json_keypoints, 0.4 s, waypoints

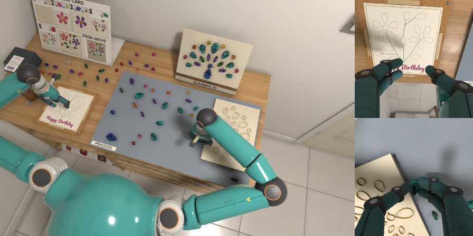R 428 -254 869, 0 0 -100, 30 95 0, 12, tips 0 -14 145, 12 15 146, -12 14 147. L 393 384 912, 1 0 -100, 0 -100 0, 40, tips 0 29 145, 12 -28 147, -12 -28 147. Base. Camera 102 -242 1812, 39 11 -92, 29 -96 1
{"right": {"points": [427.7, -254.7, 989.1, 422.8, -269.5, 869.0, 432.3, -239.4, 869.1], "thumb": [0.0, -14.2, 145.0], "index": [11.5, 14.5, 146.3], "middle": [-11.5, 14.5, 146.5]}, "left": {"points": [392.3, 384.1, 1032.3, 393.5, 354.2, 912.3, 393.5, 414.2, 912.4], "thumb": [0.0, 29.3, 145.4], "index": [11.5, -27.8, 146.8], "middle": [-11.5, -27.8, 146.8]}, "base": [0.0, 0.0, 0.000]}

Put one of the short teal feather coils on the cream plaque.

{"right": {"points": [418.5, -330.3, 984.1, 418.5, -340.6, 864.1, 418.7, -320.6, 864.1], "thumb": [0.0, -9.0, 143.0], "index": [11.5, 10.5, 145.1], "middle": [-11.5, 10.9, 144.8]}, "left": {"points": [392.4, 384.0, 1031.6, 393.5, 354.2, 911.6, 393.5, 414.2, 911.7], "thumb": [0.0, 29.6, 145.7], "index": [11.5, -27.8, 146.9], "middle": [-11.5, -27.8, 146.9]}, "base": [-0.1, 0.0, 0.000]}
